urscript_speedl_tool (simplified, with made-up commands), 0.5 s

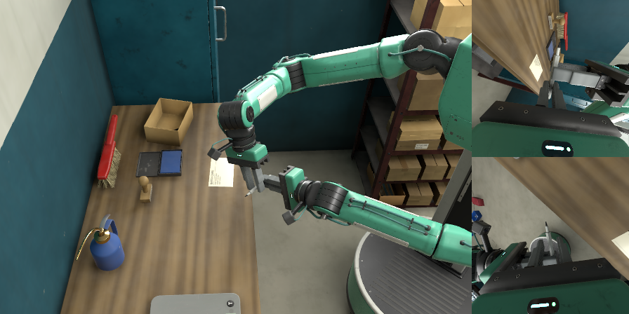R 44 925 829, 25 92 -32, -71 39 59, 27. L 73 933 852, -72 33 61, -21 -94 27, 8. Camera 1069, -1 70 71, 100 1 0

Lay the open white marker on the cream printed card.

right: speedl(in_tool([0.000, -0.001, 0.000, 0.00, 0.00, 0.00]), a=5)
right: rq_move(255)
left: speedl(in_tool([0.000, 0.000, 0.000, 0.00, 0.00, 0.00]), a=5)
left: rq_move(255)
